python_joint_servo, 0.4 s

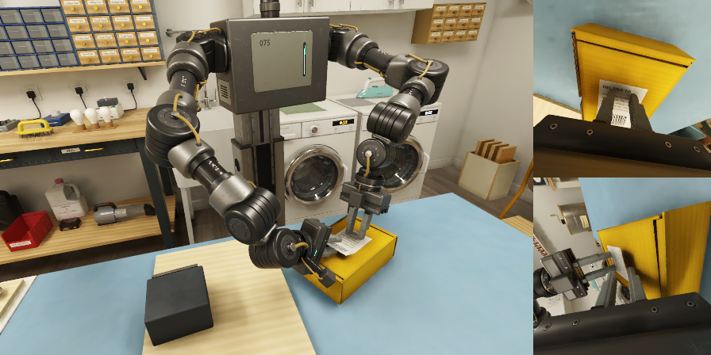R joints 69 27 -103 59 -32 52 -57, 561 -109 853, -20 86 -47, 11 -45 -89, 20. L joints 76 6 -99 78 -60 -11 81, 540 -22 843, 10 -26 -96, 97 23 3, 25. Torso joints 783. Base. Camera 963 -462 1304, -81 37 -45, 44 90 -5
right.servo_j([1.197, 0.474, -1.801, 1.030, -0.554, 0.915, -0.993])
right.gripper.move(0.020)
left.servo_j([1.333, 0.096, -1.729, 1.354, -1.053, -0.193, 1.422])
left.gripper.move(0.025)
torso.move(0.783)
base.move(0.000, 0.000, 0.000)

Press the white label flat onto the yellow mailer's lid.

right.servo_j([1.249, 0.501, -1.840, 1.050, -0.590, 0.894, -0.997])
right.gripper.move(0.000)
left.servo_j([1.327, 0.098, -1.733, 1.351, -1.049, -0.197, 1.417])
